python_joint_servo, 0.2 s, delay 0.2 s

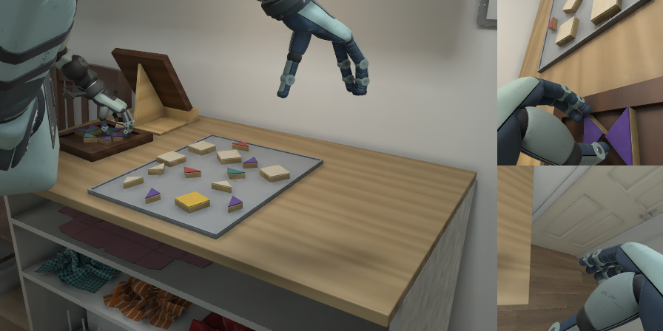R joints 157 46 55 108 72 -16 -32, 481 -250 337, 0 0 -100, 100 0 0, 81, tips 13 -10 103, 18 89 104, 3 90 105, -11 90 102. L joints 147 51 -77 104 -63 -15 -78, 248 543 41, 0 1 -100, -96 29 0, 34, tips 13 -16 105, 20 -62 105, 5 -63 105, -8 -34 55. Torso joints 685. Base. Camera 196 -854 499, 28 88 -38, 96 -30 0
right.servo_j([2.744, 0.802, 0.959, 1.890, 1.254, -0.273, -0.550])
right.gripper.move(0.081)
right.move_thumb(0.013, -0.010, 0.103)
right.move_index(0.018, 0.089, 0.104)
right.move_middle(0.003, 0.090, 0.105)
right.move_ring(-0.011, 0.090, 0.102)
left.servo_j([2.559, 0.883, -1.342, 1.813, -1.097, -0.258, -1.358])
left.gripper.move(0.034)
left.move_thumb(0.013, -0.016, 0.105)
left.move_index(0.020, -0.062, 0.105)
left.move_middle(0.005, -0.063, 0.105)
left.move_ring(-0.008, -0.034, 0.055)
torso.move(0.685)
base.move(0.000, 0.000, 0.000)

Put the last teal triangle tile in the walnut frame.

left.servo_j([2.571, 0.832, -1.367, 1.818, -1.133, -0.315, -1.361])
left.gripper.move(0.031)
left.move_thumb(0.013, -0.019, 0.105)
left.move_index(0.020, -0.061, 0.105)
left.move_middle(0.005, -0.062, 0.105)
